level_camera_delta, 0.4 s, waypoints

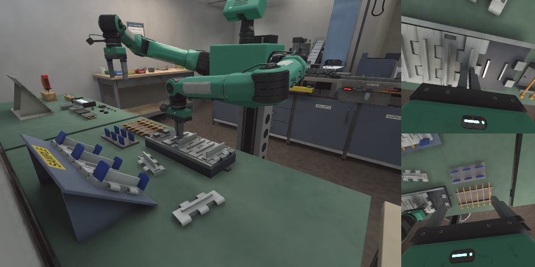R -373 102 944, 0 100 0, -75 0 66, 110. L -92 338 812, 0 100 0, -75 0 66, 5. Base. Camera 409, 0 38 93, 100 0 0

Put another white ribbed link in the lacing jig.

R500500500500500500500 L500507500500500500495 B500500500
